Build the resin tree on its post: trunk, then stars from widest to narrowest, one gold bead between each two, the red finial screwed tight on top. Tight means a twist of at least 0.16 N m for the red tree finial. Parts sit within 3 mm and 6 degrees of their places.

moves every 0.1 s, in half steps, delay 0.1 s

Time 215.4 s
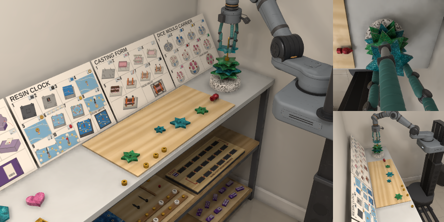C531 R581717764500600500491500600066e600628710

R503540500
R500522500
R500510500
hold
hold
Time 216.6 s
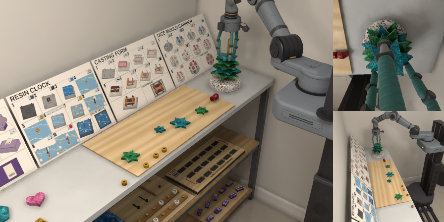C531 R582723764500600500491500600078e600630711

R500474500
R501466486
R504472458
R497484430500502500500
R481498411
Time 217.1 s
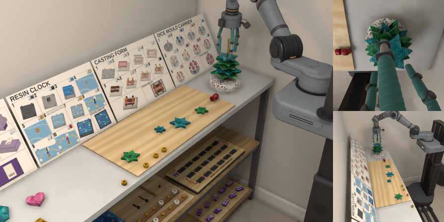C531 R582717759500600500491500600078e600621704

R464508404498504499500
R455514407498506499500
R449518407
R449518407498504499500
R449518407498506499500
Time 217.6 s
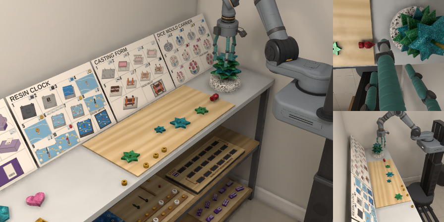C531 R571720734499600501495499600078e591613687

R448518409498506499500
R448518409498504499500
R448516409500504500500
R448516409500504500500
R447518411497504500500e460504443
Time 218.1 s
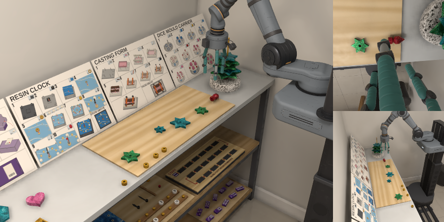C531 R556725709500600501500499600078e581611671

R447518411497504500500e460506443
R448518409500506500500
R448518409
R447518411500504500500
R447518411499506502500
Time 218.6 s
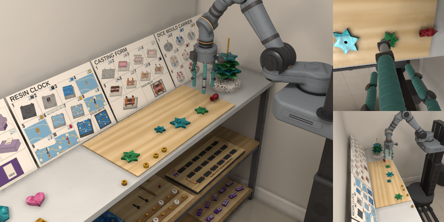C531 R542730685500600501504499600078e570613656

R445518409499504502500
R448516409500504500500
R447516411500504500500
R445518409499504502500
R447518411499504502500
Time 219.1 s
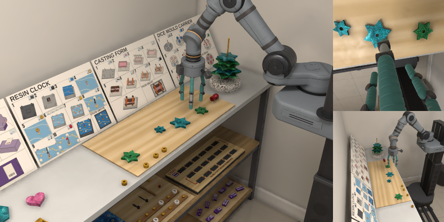C531 R527735660500600501509499600078e560617640

R447518411499504502500
R447518411500504500500
R447518411500506500500
R445518409499506502500
R446518412499504502500
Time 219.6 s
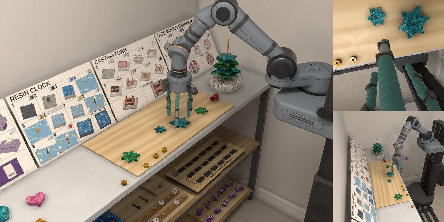C531 R512740636501600501514499599078e551624625

R449518415499504502500
R456516428
R468510446499502502500
R481506468
hold
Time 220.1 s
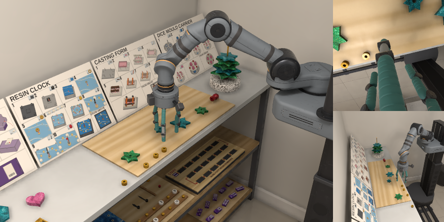C531 R500744617501600501517499598078e545632614

hold
hold
hold
R500520500500500500460
R500542500500500500460
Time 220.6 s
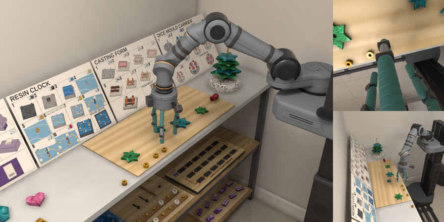C531 R500744616500600500517500598078e545633614

R500558500500500500460
R500558500499500502460
R500548500
R500534500
R500524500502500501500
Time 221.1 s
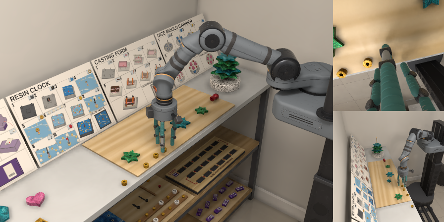C531 R500758616500600500518500598045e540642614

R500516500
R500508500
hold
R500500500
hold
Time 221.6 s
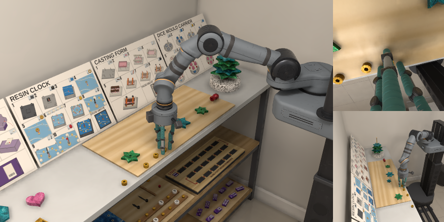C531 R500761616500600500518500598034e540644614

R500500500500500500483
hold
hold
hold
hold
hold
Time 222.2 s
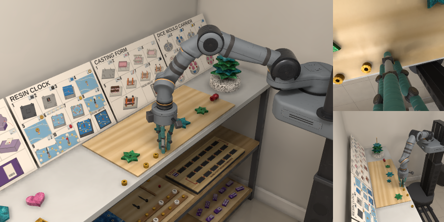C531 R500761616500600500518500598020e540644614

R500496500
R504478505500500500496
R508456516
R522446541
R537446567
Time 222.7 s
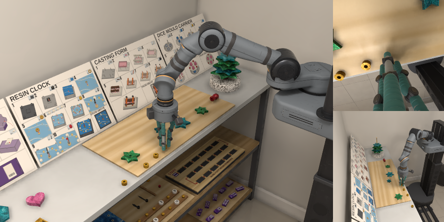C531 R501755618499600500517500598020e543636617

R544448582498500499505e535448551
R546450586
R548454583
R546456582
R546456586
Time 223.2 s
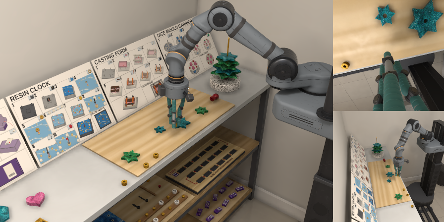C531 R513741640499600500517500598020e553622631

R546456586
R547456587
R547456585
R546456586
R546458586
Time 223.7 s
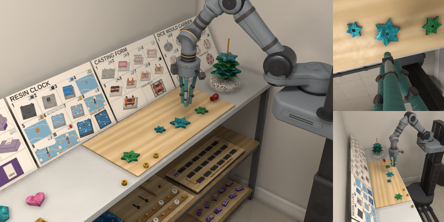C531 R526729664499600500517500598020e565613645

R546458586
R547458587
R546458589
R546460586
R546460586
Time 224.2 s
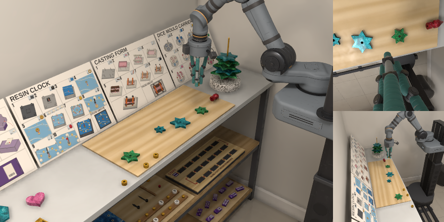C531 R539717687499600500517500598020e577608657

R546460586
R544458588
R546460586
R547460587
R546460589
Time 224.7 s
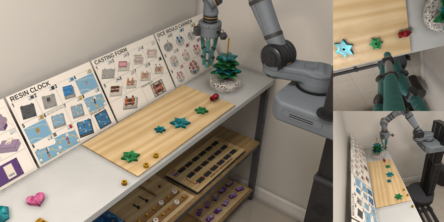C531 R552706711500600500518501598020e586607670

R546460589
R546462586
R546460586
R546460586
R543462587
